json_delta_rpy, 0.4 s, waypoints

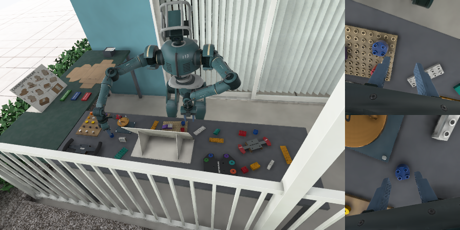R 530 -482 58, 0 0 -100, 82 57 0, 46. L 358 101 68, 0 -1 -100, -8 100 -1, 46. Base. Camera 1312 329 1129, -66 -24 -71, -22 97 -13

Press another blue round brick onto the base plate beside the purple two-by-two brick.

{"right": {"position": {"x": -0.1, "y": -0.1, "z": -0.1}}, "left": {"position": {"x": 5.1, "y": 153.7, "z": 5.4}, "rotation": {"roll": 0.1, "pitch": -0.1, "yaw": -5.5}}, "base": {"forward": 0.1, "left": 0.1, "turn_left": 0.0}}
